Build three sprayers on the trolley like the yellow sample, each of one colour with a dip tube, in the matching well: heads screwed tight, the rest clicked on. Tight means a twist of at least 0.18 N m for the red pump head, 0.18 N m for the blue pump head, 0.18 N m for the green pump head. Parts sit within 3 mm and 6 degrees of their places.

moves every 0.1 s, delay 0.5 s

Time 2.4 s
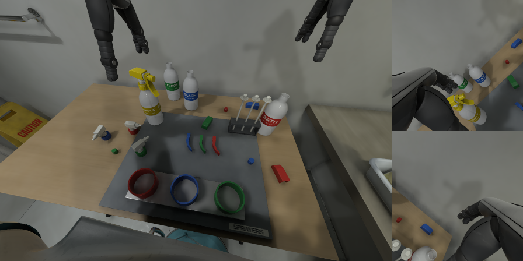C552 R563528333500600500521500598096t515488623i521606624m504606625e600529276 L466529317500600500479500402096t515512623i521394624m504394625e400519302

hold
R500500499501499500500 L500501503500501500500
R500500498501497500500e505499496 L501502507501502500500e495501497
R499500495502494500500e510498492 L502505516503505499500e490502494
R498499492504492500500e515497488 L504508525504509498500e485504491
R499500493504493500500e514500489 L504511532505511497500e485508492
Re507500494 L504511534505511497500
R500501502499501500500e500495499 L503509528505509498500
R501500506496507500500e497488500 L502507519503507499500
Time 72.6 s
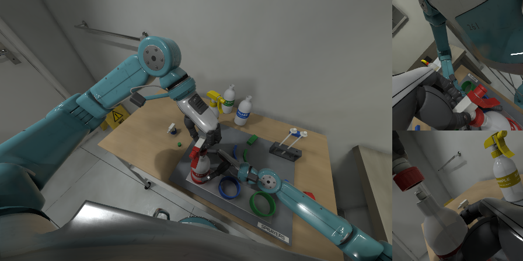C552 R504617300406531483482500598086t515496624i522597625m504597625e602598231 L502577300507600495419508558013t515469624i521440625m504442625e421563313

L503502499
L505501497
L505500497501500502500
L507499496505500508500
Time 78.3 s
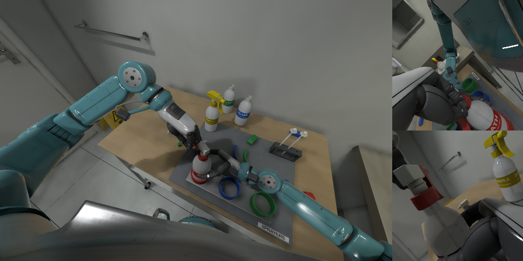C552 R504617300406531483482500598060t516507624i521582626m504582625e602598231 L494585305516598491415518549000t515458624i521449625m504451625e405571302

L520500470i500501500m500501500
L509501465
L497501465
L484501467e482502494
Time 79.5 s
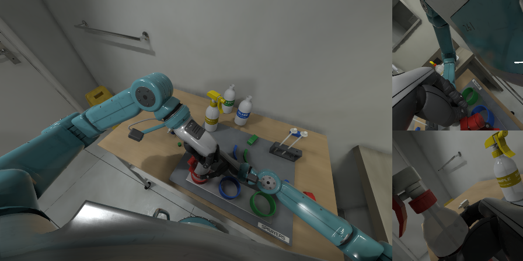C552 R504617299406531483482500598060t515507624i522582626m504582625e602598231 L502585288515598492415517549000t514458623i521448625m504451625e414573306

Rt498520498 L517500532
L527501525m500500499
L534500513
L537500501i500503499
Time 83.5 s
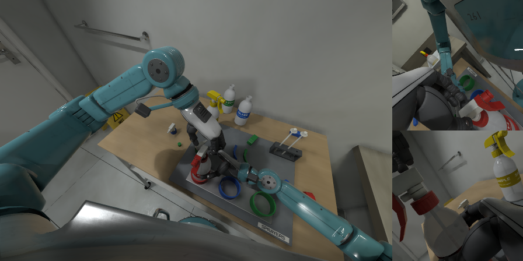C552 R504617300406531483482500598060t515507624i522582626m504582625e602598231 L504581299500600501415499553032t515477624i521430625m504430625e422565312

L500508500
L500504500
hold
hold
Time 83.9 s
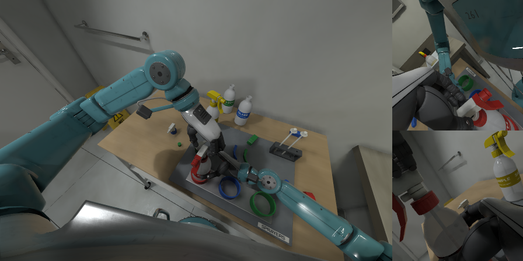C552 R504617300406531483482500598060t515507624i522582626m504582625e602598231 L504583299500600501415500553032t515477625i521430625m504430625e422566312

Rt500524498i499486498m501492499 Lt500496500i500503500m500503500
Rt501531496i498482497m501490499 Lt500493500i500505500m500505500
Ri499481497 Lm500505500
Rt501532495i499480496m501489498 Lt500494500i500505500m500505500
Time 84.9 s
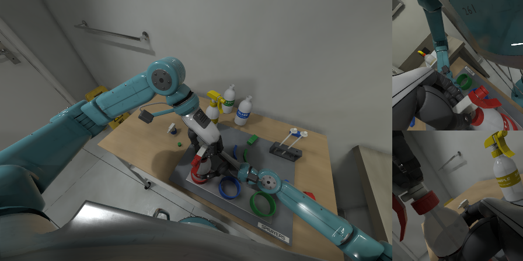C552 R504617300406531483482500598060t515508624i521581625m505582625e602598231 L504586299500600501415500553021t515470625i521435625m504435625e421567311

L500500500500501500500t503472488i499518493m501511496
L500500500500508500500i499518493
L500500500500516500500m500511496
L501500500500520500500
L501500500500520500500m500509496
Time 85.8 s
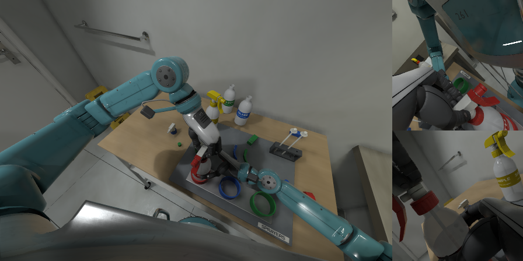C552 R504617300406531483482500598059t515507624i521581625m505582625e602598231 L504586299500600501424500565012t517466624i521438625m504440625e423567311

L500500500500520500500
L500499500500521501500t495474489i501521492m501505498e514487506
L501499499501521501500e512481507
L500499500501519500500t492475489i502522492e510481506
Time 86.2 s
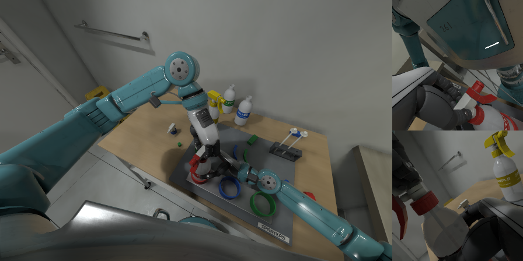C552 R504617300406531483482500598059t515507624i521581625m505582625e602598231 L504586299500600500445500584011t520466624i520438625m504441625e429566313

L500500500500512500500
Lt490475488i502521492m500503498
hold
Ri499481497m500490499 Lt488474488
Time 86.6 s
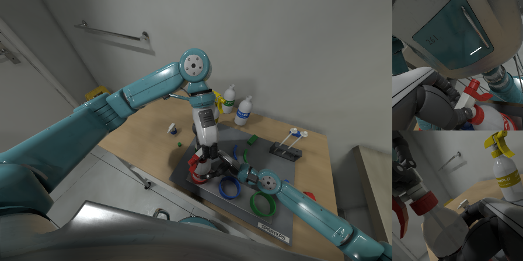C552 R504617300406531483483500598059t515507624i521581625m505582625e602598231 L504586299500600500471500596010t522465624i518437625m504443624e435564315

hold
Rt500517499i499490499m500495499 L500499499500502500500t495487496i501511497m500501500
Rt500499500i500499500m500499500 Lt501500500i500501500m500501500e499493502
Ri500501500m500501500 Lt500501500i500499500m500499500
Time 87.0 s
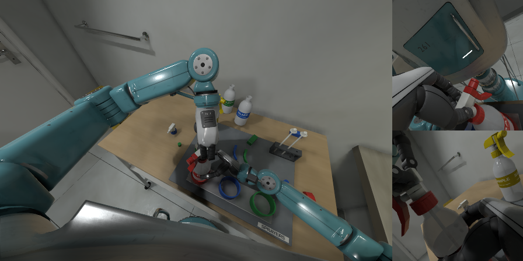C552 R504618300406531484483500599059t516507624i521581625m505582625e602598231 L504586299500600500484500599010t523465624i520436626m504443624e438559316

R501500500t500499500i500501500m500502500 L499499501t499501500i500498500m500498500e498490503
R505498501t500499500i500502500m500502500 L500493500t498501500i500498500m500497500e499489503
R512496502t500498500i500502500m500503500 L500484500t498502500i500497500m500496500
R520493503t499493500i499510500m500509500 L501479500t496510500i500492500m500490501
R527491505t499489500i499515500m500514501 L500481500t494512500i501491499m500488501
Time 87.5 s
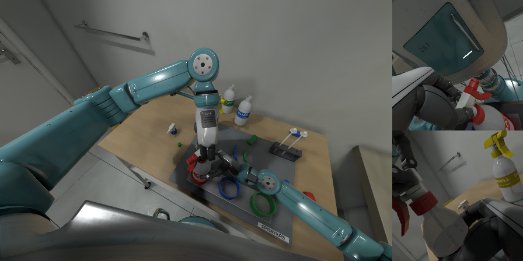C552 R504618300406531484483500599061t516506624i522581625m505582625e602598231 L504586298500600500485500599011t524466624i520436626m504443624e438559316

R527490506t499491500i500514500 L500488500t494510500i501495499m500489501
R522492504t500496500i500507500 L500494500t495505500
R514496502 Lt497502500i501501500
R506498501m499501499
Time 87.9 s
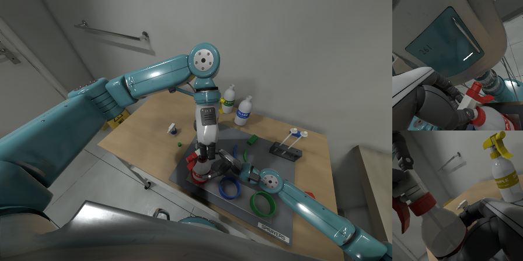C552 R506617300406531483482500598066t516504624i522584625m505585625e603597230 L504583298500600501486499599016t523468624i520433626m504440624e438554317

hold
hold
hold
R504496499501498499500t500505500i500495500m500494500
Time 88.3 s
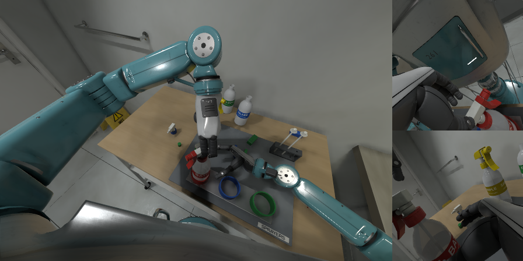C552 R516613302406531483482500598091t515493624i521600625m505598626e608593228 L504577298500600501486499599037t517479624i520426625m504428625e438551318

R510491497503496497500t500511500i500489500m500488500
R519483495506493495500t500511500i500489500m500487501
R527478493507490493500t500510500i500489500m500488501
R534479491508488492500t500510500i500490500m500495500
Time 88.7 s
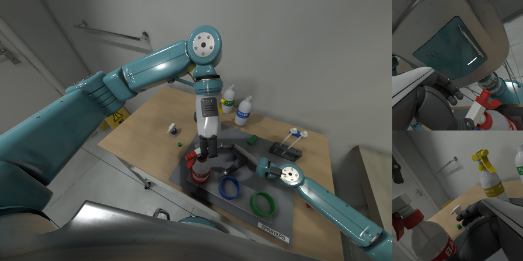C552 R518613302406531483482500598091t515494625i521599625m504599625e609593228 L504577298500600500486499599038t516479624i521427625m504427625e438551318

R539484489509487491500t500503500i500496500m500495500
R542491488510487491500t500502500i500496500m500497500
R544496488510487491500t500503500m500497500
R545499487509486491500t500503500
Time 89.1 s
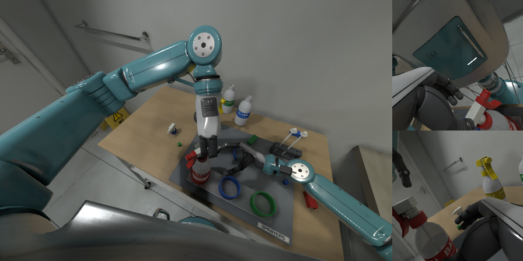C552 R524608300410537478475496597069t515504625i521589626m504588625e612590227 L504577298500600500486500599038t516479624i521427625m504427625e438551318

R546499487509486490500t500503500e513478494
R545499487509487490500t500503499i500496499m500498499
R545499487509487490500t500501500i500500499m500500499
R545499487509486490500i500501500m501500500
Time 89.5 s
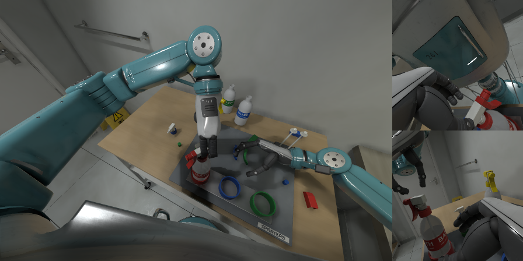C552 R540603295420552469457488590057t515510625i521582626m504581626e619581225 L504577298500600500486500599038t516479624i521427625m504427625e438551318

R545499487509486490500m500501500
R545499487509487491500
R544500486509487491500
R544501486509486490500
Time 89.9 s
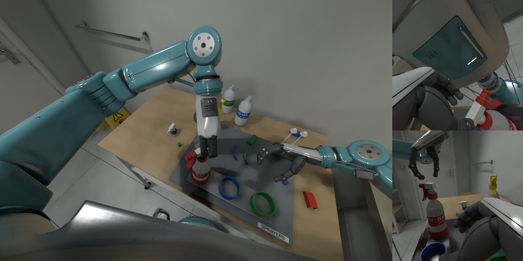C552 R560603289435567463439484578051t515514624i521578625m504580625e624572221 L504577299500600500486500599038t516479624i521427625m504427625e438551318

R543504486509486489500
R538511488509487490500
R532521489509487490500
R527531491509487490500
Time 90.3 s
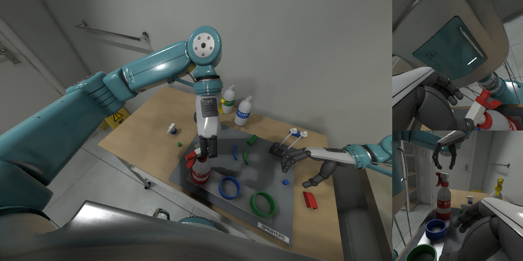C552 R579603284452579463424483563052t515513625i521581625m504580625e628565219 L504577299500600500486500599038t516479624i521427625m504427625e438551318

R523538492509487490500
R520539493509487491500e499504501
R519536493508488491500e499503499
R515527495506491493500
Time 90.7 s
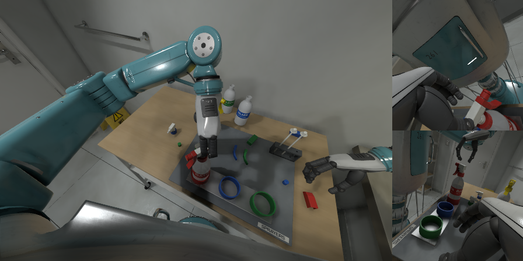C552 R596606278471590467412488545053t515513625i521581625m504580625e629560217 L504577299500600500486500599038t516479624i521427625m504427625e438551318

R509518496504494495500
R504508498
hold
hold
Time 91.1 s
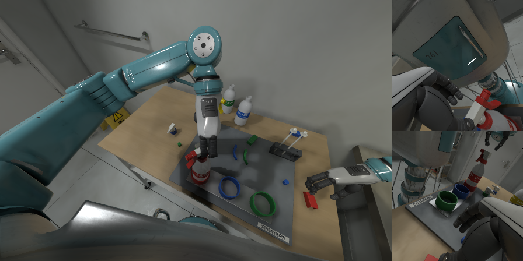C552 R606621275488596475404495526053t515513625i521581625m504580625e629561216 L504577298500600500486500599038t516479624i521427625m504427625e438551318

R499506500501500500500t500503500i500497500m500498501
R498513500t500505500i500495500m500496501
R497521500501501500500t500505500i500495500m500495501
R498524500t500505500i500495500m500495500
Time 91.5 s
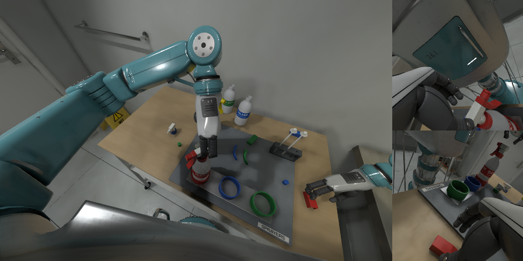C552 R610628274496598479402500519053t515513625i521581625m504580625e629563216 L504577298500600501486499599038t516479624i521427625m504427625e438551318

R499522499t500505500i500495500m500494500
R499516499t500505500i500495500m500494500
R500508499t500505500i500495500m500494500
Rt500505500i500495500m500494500
R500500500t500505500i500495500m500494500
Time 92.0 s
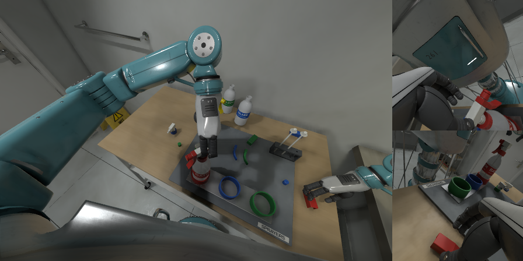C552 R609632274496598480402500520045t515517625i521577625m504577626e628565216 L504577298500600501486499599038t516479624i521427625m504427625e438551318

Rt500506500i500495500m500494500
Rt500506500i500495500m500494500
Rt499503500i500495500m500496500
Rt499503499i500499500m500498499
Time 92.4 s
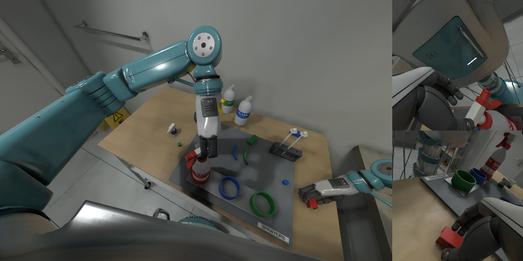C552 R609639273496598480402500520033t515522625i521571625m504570626e626569217 L504577298500600500486500599038t516479624i521427625m504427625e438551318

Rt500510497i500495498m500496498
Rt501517495i500492497m500495497
Rt502521493i499488496m500493497
hold
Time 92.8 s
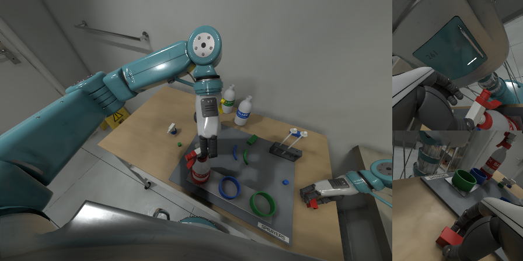C552 R609639273496598480402500520023t516527625i521565626m504564626e626569217 L504577298500600500486500599038t516479624i521427625m504427625e438551318

R500498500m501492497 L499498501500498500500
R500494500t501519494 L497495503500496500500
R500485500 L494489507500492499500
R498474500500501499500 L490482512500488498500
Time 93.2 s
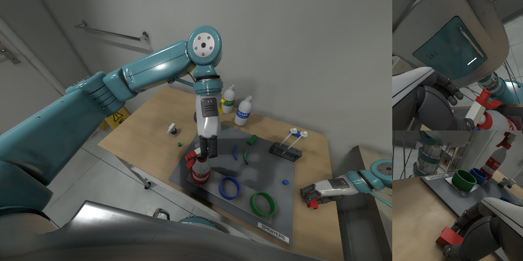C552 R609639273496598480402500520021t516528625i521564625m504563626e626569217 L504577298500600500486500599038t516479624i521427625m504427625e438551318

R496463501499503499500 L486478515500484498500
R494454502498505498500 L484478517499482498500
R492448502498506498500 L483482520499481498500
R491446502499507498500 L481488522499480498500
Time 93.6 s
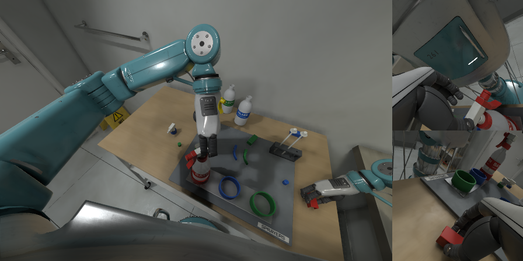C552 R609638273496598480402500520020t516529624i520564625m504563626e626568216 L504576299500600501483499599038t516479624i521427625m504427625e437551318

R490446502498507498500 L479494524500480498500e467496492
R490446503498507498500 L477498525500481498500e467497490
R490446503498507498500 L477499526500481498500
R491446503498507498500 L477500526499481498500
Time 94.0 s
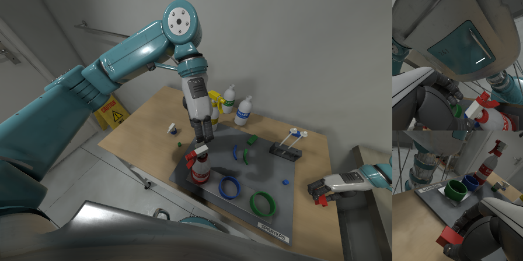C552 R608624274497598480403502524020t516529624i520564625m504563626e630559214 L499568305503600500463501593038t516479624i521427625m504427625e428548318

R490447502498507498500 L477500526499481498500
R489448503499507498500 L477500526500481498500
R483455504499507498500 L477501526500481498500
R474467507498507498500 L477501526500481498500
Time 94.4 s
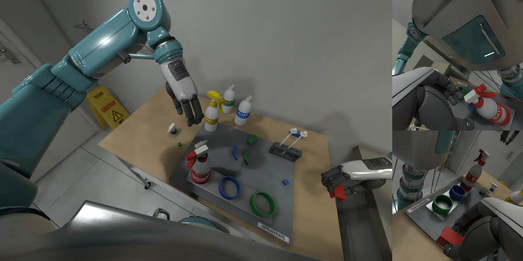C552 R604602275499597478406507533020t516529624i520564625m504563626e632545211 L490565315506600501438503579038t516479624i521427625m504427625e415546315

R462481511498507498500 L479503525500481498500
R453492513498507498500 L481508522500482498500
R448498514498508498500 L485510517500485498500
R446500514498508498500 L490509511500490498500
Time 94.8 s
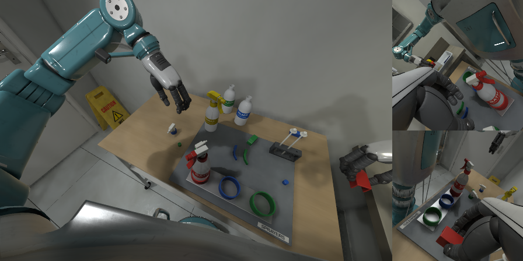C552 R600579276500597476410511542020t516529624i520564625m504563626e632541211 L481565326508600501419506559038t516479624i521427625m504427625e404547310

R446500514498507498500 L495507505500494499500
R446501514498507498500
R446501514499507498500 L500501500
R446500514499508498500
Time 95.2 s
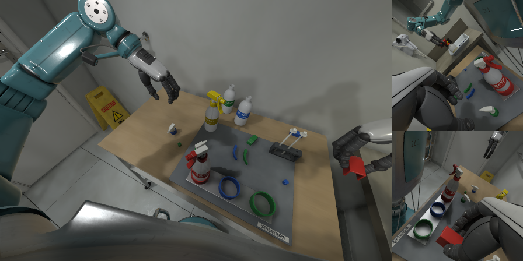C552 R585570280501596474415515551020t516529624i520564625m504563626e631553225 L472566336511599504407509535038t516479624i521427625m504427625e396548305

R446500514499508498500
R446500514499507499500
R446500514499507499500e467487541
R446500514499508498500e464483539
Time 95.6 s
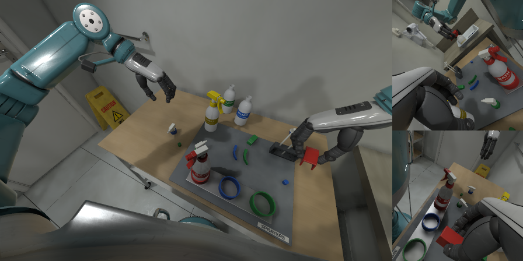C552 R563570286502595470422520559020t516529624i520564625m504563626e624559246 L470569339512599504404510525038t516479624i521427625m504427625e393549302

R447501515499508498500e460487536
R447502514498507498500 Le499496500
R450506514498507499500
R455513512499507499500
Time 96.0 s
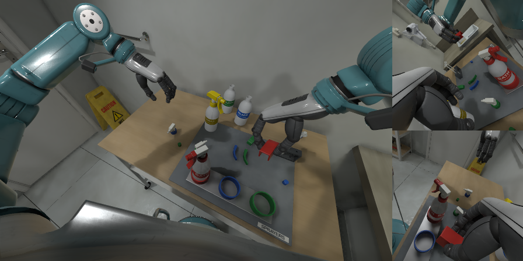C552 R541570292502595468429524566020t516529624i520564625m504563626e611559267 L470569339512599505404510525038t516479624i521427625m504427625e393549302

R466518509499506499500
R478517506500504499500e484502506
R489512504500503500500e495499502
hold
